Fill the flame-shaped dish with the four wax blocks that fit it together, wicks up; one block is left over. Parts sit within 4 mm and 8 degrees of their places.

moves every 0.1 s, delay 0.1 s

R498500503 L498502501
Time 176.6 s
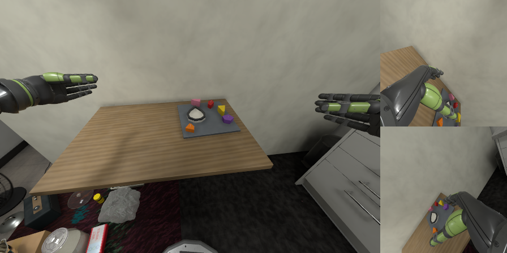C539 R570533314425520563566524571096t515488623i521606624m504606625r487607622l472604602e627577244 L424530351578509562562477425096t515512623i521394624m504394625r487393622l472396602e371582267

B501498504
B504494513
B507489527
B511484540
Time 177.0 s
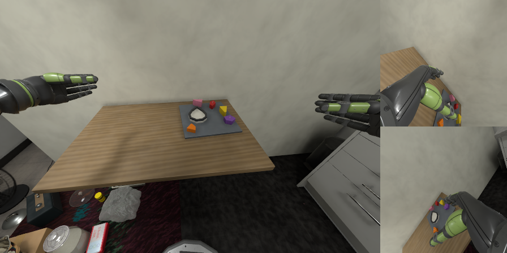C539 R571533314425520563566523571096t515488623i521606624m504606625r487607622l472604602e627578243 L424530351578509562562478425096t515512623i521394624m504394625r487393622l472396602e371583268

B514479551
R498500503 B517475560
B519472567
B521470572
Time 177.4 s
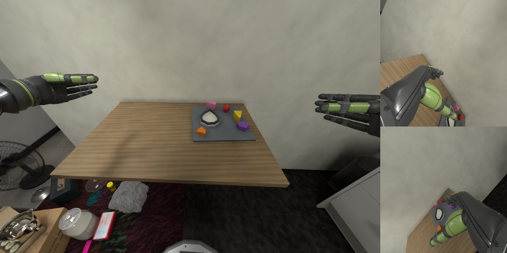C539 R571533315425520563566524571096t515488623i521606624m504606625r487607622l472604602e627578245 L424530351578509562562478425096t515512623i521394624m504394625r487393622l472396602e371582267

B521470574
B521470574
B520472571
B519474566
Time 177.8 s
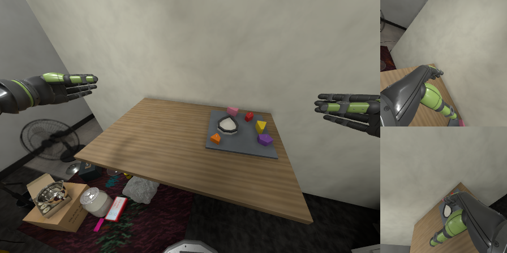C539 R570534314425520563566524571096t515488623i521606624m504606625r487607622l472604602e625578240 L423530351578509562562478425096t515512623i521394624m504394625r487393622l472396602e370583269

B516476557
B513480548
L499501501 B510485537
B507490524
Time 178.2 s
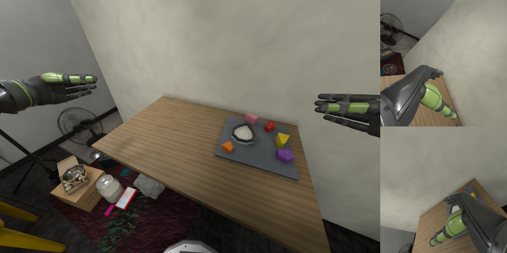C539 R570534314425520563566524571096t515488623i521606624m504606625r487607622l472604602e625577242 L423530350578509562562478425096t515512623i521394624m504394625r487393622l472396602e370583268

B503495511
hold
hold
hold
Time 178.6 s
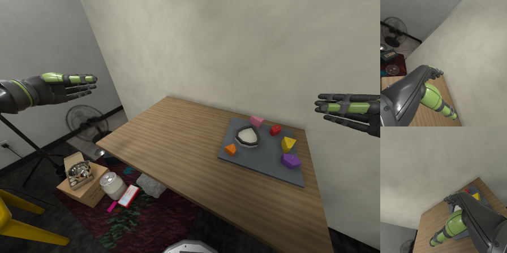C539 R570533314425520563566524571096t515488623i521606624m504606625r487607622l472604602e626577244 L423530350578509562562477425096t515512623i521394624m504394625r487393622l472396602e371583266

hold
L499502502
R498500503i499500500m500496500
Ri497500500m500476497r500484501l500495502
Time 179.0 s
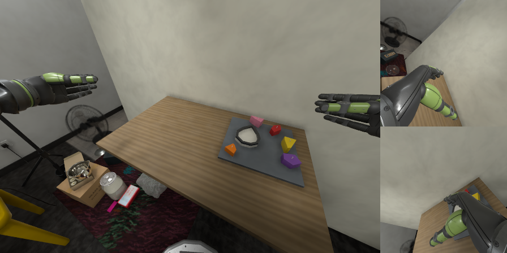C539 R571533314425520563566524571096t515488623i521606624m504606625r487607622l472604602e627578244 L423530350578509562562478425096t515512623i521394624m504394625r487393622l472396602e371583267

Ri496500500m501449480r500456492l502471507
Ri495500500m502444456r502437465l506442492
Rm502464456r503450448l507440464
Rm501486471r503476456l505465455 L499501502
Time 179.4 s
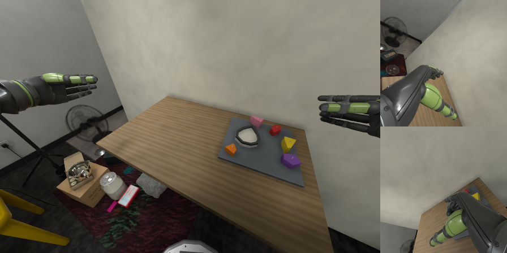C539 R570533314425520563566524571074t515488623i516605624m505550596r488551603l475560605e627578244 L423530350578509562562478425096t515512623i521394624m504394625r487393622l472396602e371583267

Rr501496478l501492466
Rm500499495l500501488
Rr500501496l501500494
hold
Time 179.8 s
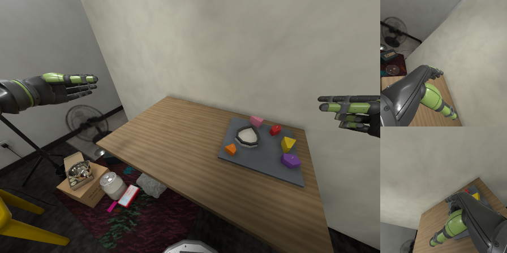C539 R570533314425520563566524571072t515488623i515605624m506544576r490540570l479539563e627578244 L424530351578509562562478425096t515512623i521394624m504394625r487393622l472396602e371583267

Rr500500498l500500498
Rr500500499l500500499
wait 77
R497506509500499500500t500506502i500488502
R497514517500498500500t500512502i500483502
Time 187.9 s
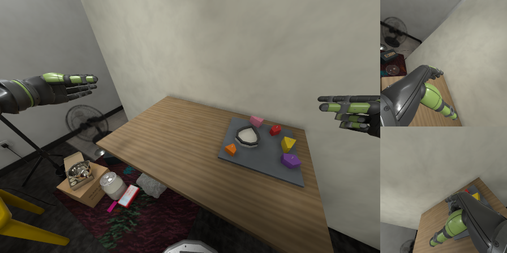C539 R570533314425520563566524571072t515488623i515605624m506544575r490540566l479539560e627578244 L424530351578509562562478425096t515512623i521394624m504394625r487393622l472396602e371583267

R496523525499497500500t500511501i500484501
R494530531498497499500t500511500i500489500
R491535535497498498500t500509500i500490500
R488537536495499497500t500510500i500495500
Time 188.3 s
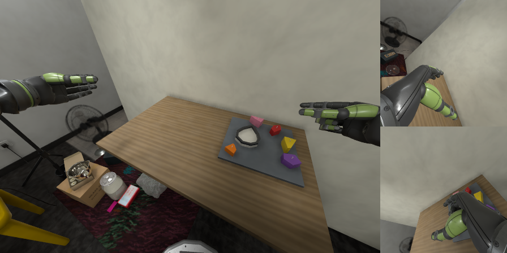C539 R569543323423521560563524573050t515500625i515587625m506544575r490540566l479539560e624585245 L424530351578509562562478425096t515512623i521394624m504394625r487393622l472396602e371583267

R485534532493502496500t500511500i500496500e498504506
R483530527493504495500t500504500i500495500m500500499r500500499e499497511
R482525521492506494500t501516498i502480497m500500497r500500497l500500498e501491514
R483521516491507493500t500502500i500499500m500499500r499500500l500500499e501489518
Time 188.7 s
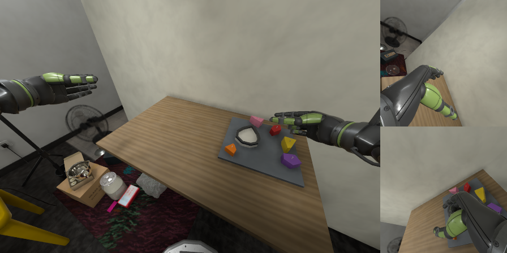C539 R565559335425531558566527570036t515511625i515581626m506544575r490540566l479539560e624584249 L423530350578509562562478425096t515512623i521394624m504394625r487393622l472396602e371583267

R483519512491508492500t501515498i501489498m500500499r500500499l500500499e498493523
R483518510491508492500t499495500i498511501m500500502r500500502l500500501e493497527
R484515507491508491500i499507500m500500501
R484514505491508490500
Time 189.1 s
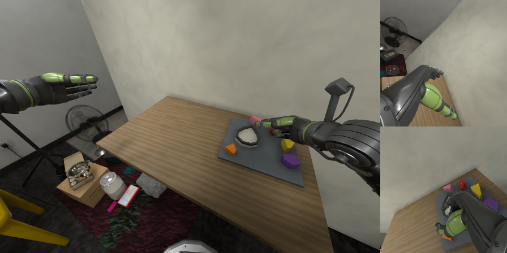C539 R559568340436546561576527559020t516522624i516570625m506544573r490540565l479539559e620582265 L424530350578509562562478425096t515512623i521394624m504394625r487393622l472396602e371583266

R483514504492508489500e486493530
R482514505492508489500e486487529
R482514505492508489500e489482526
R483514504493507489500e494468521
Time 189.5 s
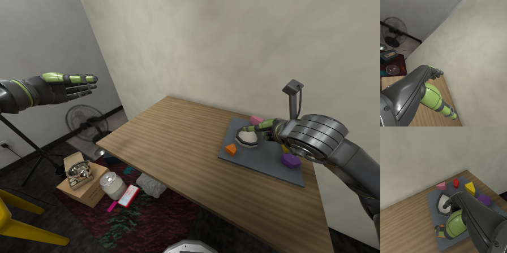C539 R552574341452563561586521546033t515514624i515580625m506543575r490540566l479539560e611580283 L424530350578509562562478425096t515512623i521394624m504394625r487393622l472396602e371582266

R484516504493506489500e500454516
R485518504493506489500e497448515
R486522504494505489500e491456514
R488527504494505489500e489468513
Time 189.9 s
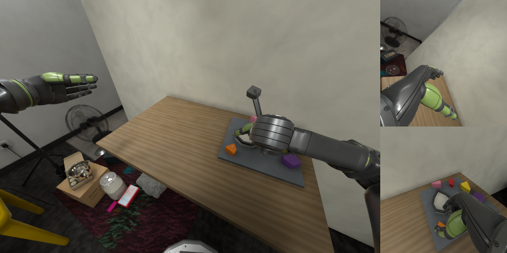C539 R546581342470575558593510536033t515514624i515580625m506543575r490540566l479539560e606562295 L424530350578509562562478425096t515512623i521394624m504394625r487393622l472396602e371582266

R491527504495503492500e490479508
R495522503498502496500e499487501
R498515501499501498500e505492497
Re505497496
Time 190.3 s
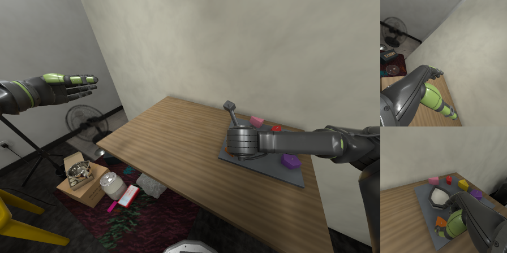C539 R543592343481581555595501531033t515514624i515580625m506543575r490540566l479539560e599553301 L424531350578509562562478425096t515512623i521394624m504394625r487393622l472396602e371583266

hold
hold
hold
hold
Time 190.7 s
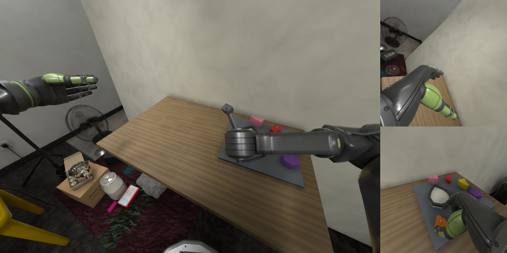C539 R543594343483582555595500530033t515514624i515580625m506543575r490540566l479539560e598552301 L424531350578509562562478425096t515512623i521394624m504394625r487393622l472396602e371583266

hold
hold
R499501502
R498502503
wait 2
R499502502
R499507502500499500500e509495493
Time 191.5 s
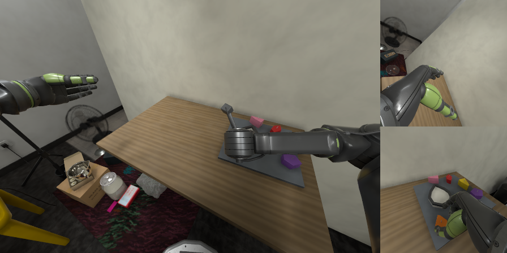C539 R543594343483582555595500531033t515514624i515580625m506543575r490540566l479539560e598552301 L424530350578509562562478425096t515512623i521394624m504394625r487393622l472396602e371583266

R498513502500499501500e507493494
R498515501500499501500e508493494
R498516502e507493495
R498517502499499500500e505496496
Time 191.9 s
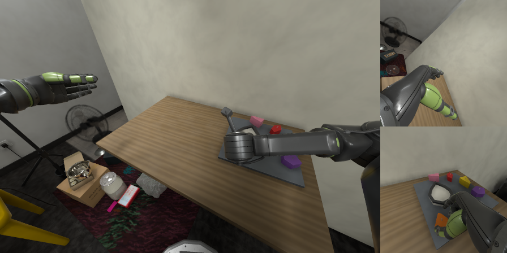C539 R542598343481582555595501532033t515514624i515580625m506543575r490540566l479539560e598550301 L424530350578509562562478425096t515512623i521394624m504394625r487393622l472396602e371582266

R499514501t500506500i500495500e504498496
R499512501e505497496
R499512502500500500500e506499496
R499507502t500504500i500496500e505498496
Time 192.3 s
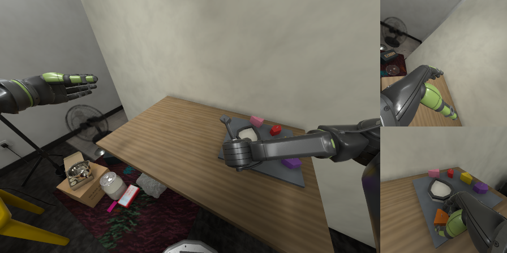C539 R542604343481582554595501532029t515516624i515578625m506543575r490540566l479539560e597549302 L424530350578509562562478425096t515512623i521394624m504394625r487393622l472396602e371582266

Rt500503500i500496500
Rt500503500i500496500
Rt500503500i500496500
Ri500497500r500500499
Rt501506499i501493499m500500497r500500497l500500498
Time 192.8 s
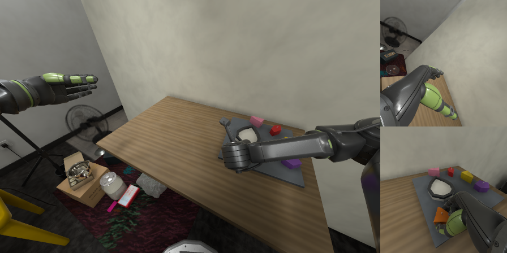C539 R542606343480582554595501532022t515521624i515573625m506543574r490540566l479539560e597548302 L424530350578509562562478425096t515512623i521394624m504394625r487393622l472396602e371583266

R499500501i501494499l501500497
R499492501t501507499i501492499m500500497r500500497e505488494
R500484502500501500500t500507499m500500497r500500497l501501497e505479493
R505479504500504500500t500508499m500500497r500500497e505476491
R511479507500509500500i500492499m500500497r500500497l500500498e506473490
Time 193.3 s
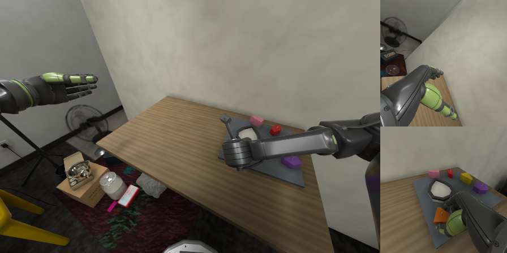C539 R542603343481582554595501532021t515522624i515572625m506543571r490540563l479539557e596544302 L424530350578509562562478425096t515512623i521394624m504394625r487393622l472396602e371582266

R518485511500514500500m500500497r500500497l500500498e506476490
R522492514500517500500t501509498i501491498m500500497l500500498e504482492
R524497515500518500500m500500497r500501498l500501498e505489493
R524500515500518500500m500500497r500501498l500501498e504490494
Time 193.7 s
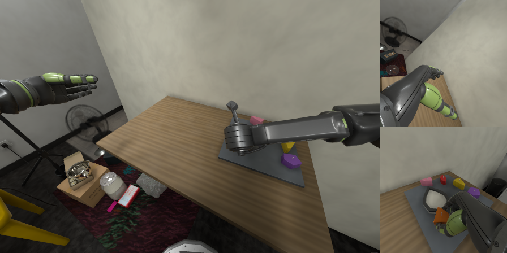C539 R549596347489582557599501517021t515522624i515572626m506543567r490540560l479540554e595534300 L424530350578509562562478425096t515512623i521394624m504394625r487393622l472396602e371582266

R524501515500519500500t501510498i501491498e503491495
R524501515500519500500m500501498r499501498e504496496
R522502514500517500500i501490498l500501499e505501497
R518505512500514500500r499501499
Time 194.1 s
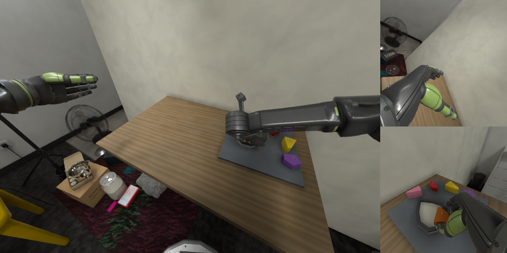C539 R562595354507582557599501485020t515522624i515572625m506544564r490541557l478541552e593531301 L424530350578509562562478425096t515512623i521394624m504394625r487393622l472396602e371582266

R513507509500510500500t501511498m500501499r500502499
R508508506500506500500i501489498
R503505504500503500500
R500502502
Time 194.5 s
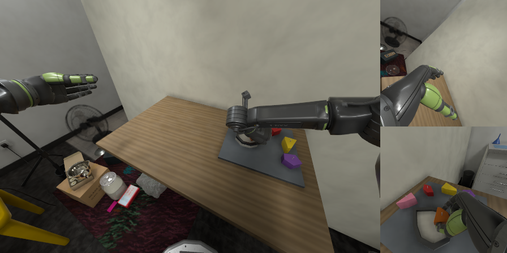C539 R569598357516582555595502469021t515522624i515571625m506545563r490542556l478542551e592534302 L424530350578509562562478425096t515512623i521394624m504394625r487393622l472396602e371582266

Rt501512498
Ri502488498
hold
Ri502487497
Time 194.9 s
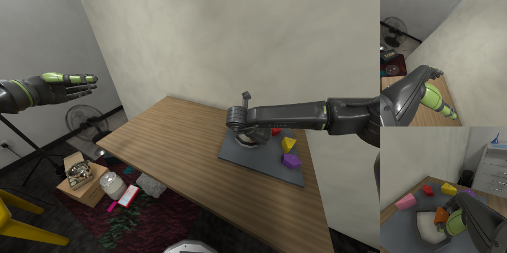C539 R569598357517582555595502469021t515522624i515572625m506545562r490543556l478542551e592534302 L424530350578509562562478425096t515512623i521394624m504394625r487393622l472396602e371582266

Rt501513497
hold
R499501502t501514497
R499502503
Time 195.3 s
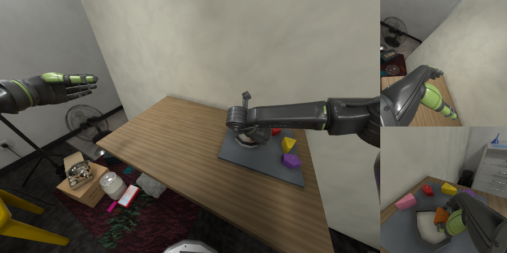C539 R569598357517582555595502469021t515522624i515571625m506545562r490543556l478542551e592534302 L424530350578509562562478425096t515512623i521394624m504394625r487393622l472396602e371582266

R498504505499501499500i501486497
R498505505t501514497
R499505503
R500505501500500499500
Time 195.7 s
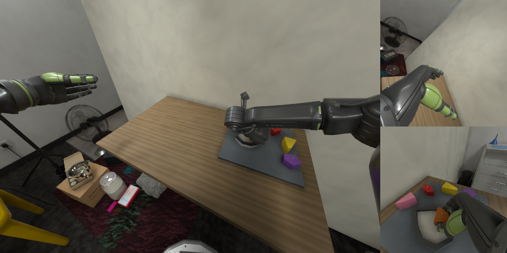C539 R569599358518582554595501468021t515522624i514571625m506545562r490543556l478542551e591535303 L424530350578509562562478425096t515512623i521394624m504394625r487393622l472396602e371582266

R500505501
R499505501
R500506500
R500506500
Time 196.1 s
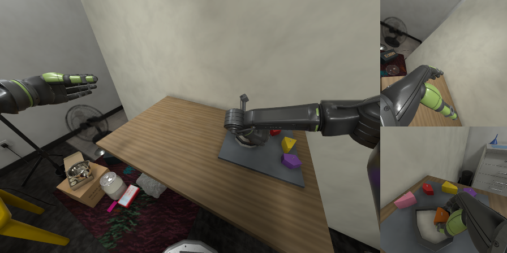C539 R569601358518582554595500468021t515522624i514571625m506545562r490543556l478542551e591536304 L424530350578509562562478425096t515512623i521394624m504394625r487393622l472396602e371582266

R500505501
R499504501
hold
hold
